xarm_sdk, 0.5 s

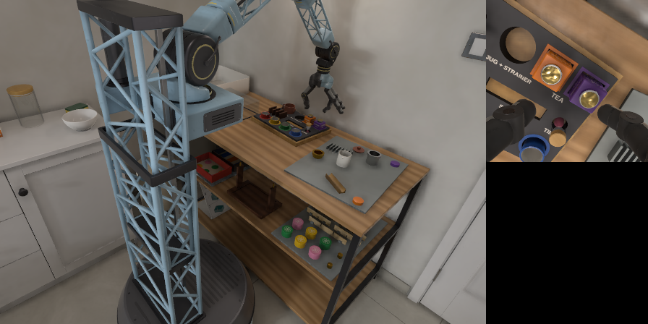R 844 43 914, 0 -1 -100, 43 -90 1, 67, tips 0 -46 176, 30 125 157, 0 44 178, -30 124 157. Base. Camera -413 -721 1499, 59 59 -55, 73 -68 5
arm.set_servo_cartesian([843.5, 42.8, 914.2, 179.7, 0.3, 25.2])
arm.set_gripper_position(373)
arm.move_thumb(0.0, -46.1, 175.6)
arm.move_index(30.3, 125.0, 156.7)
arm.move_middle(0.0, 44.0, 177.8)
arm.move_ring(-30.3, 124.1, 157.3)
base.move(0.0, 0.0, 0.0)

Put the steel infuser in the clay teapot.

arm.set_servo_cartesian([819.6, -103.3, 913.6, 179.8, 0.2, 24.9])
arm.set_gripper_position(380)
arm.move_thumb(0.0, -47.2, 175.6)
arm.move_index(30.3, 124.2, 156.8)
arm.move_middle(0.0, 44.4, 177.8)
arm.move_ring(-30.3, 123.7, 157.7)
